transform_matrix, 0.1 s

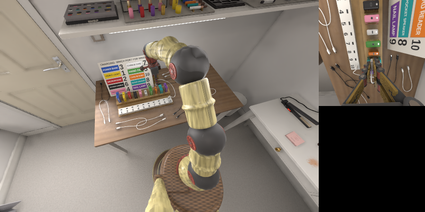R 659 221 175, 2 -12 -99, 96 26 -1, 6. Base. Camera 46 196 828, 51 0 -86, 1 -100 0
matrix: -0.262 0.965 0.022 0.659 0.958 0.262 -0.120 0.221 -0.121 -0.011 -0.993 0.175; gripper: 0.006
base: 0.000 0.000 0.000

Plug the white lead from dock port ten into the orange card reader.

matrix: -0.259 0.965 0.035 0.664 0.954 0.261 -0.145 0.228 -0.149 -0.004 -0.989 0.166; gripper: 0.000
